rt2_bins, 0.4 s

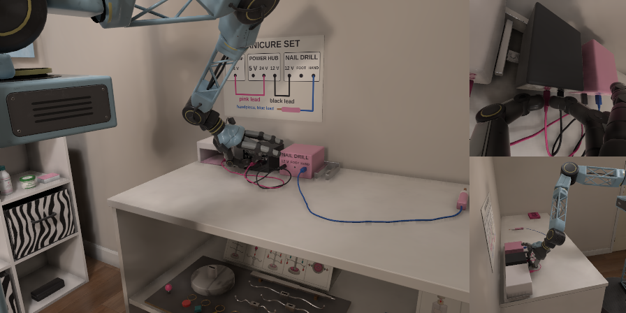R 837 168 40, 60 -32 -74, 17 -85 50, 6, tips 0 -17 157, 30 116 163, 0 12 160, -30 116 163. Base. Camera -128 -655 420, 70 66 -27, 68 -73 -4

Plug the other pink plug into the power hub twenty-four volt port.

0 132 129 128 128 128 128 255 128 129 128 128 120 133 128 127 128 128 121 133 128 128 128
